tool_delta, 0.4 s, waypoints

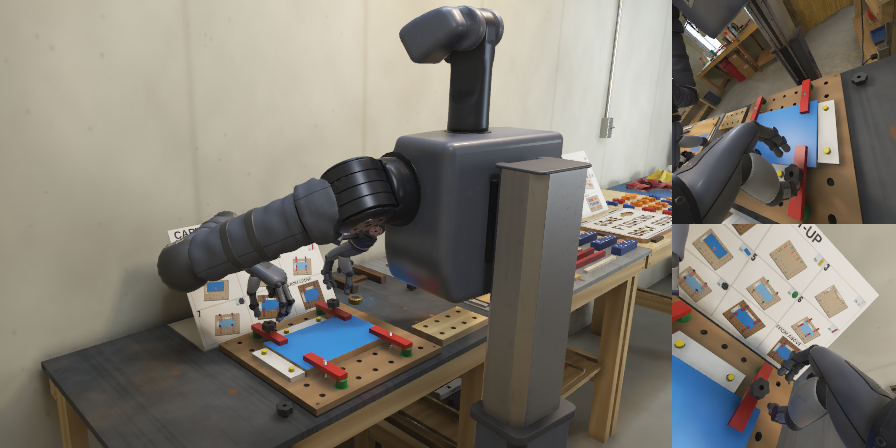R 8 544 1372, 0 100 1, -68 0 73, 41, tips 15 19 124, 24 75 125, 6 75 125, -10 40 66, -21 39 60. L -154 546 1212, 0 100 0, -96 0 27, 40, tips 15 -19 124, 24 -74 125, 6 -74 126, -10 -41 66, -21 -39 59. Base. Camera 628, 0 26 96, 100 0 0

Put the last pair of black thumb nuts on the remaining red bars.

R353509497500500460502t501499500i500502500m500502500r500500500l500500499 L604444493500501512503t500502500i500498500m500498500r500500500l500500500 B500500500
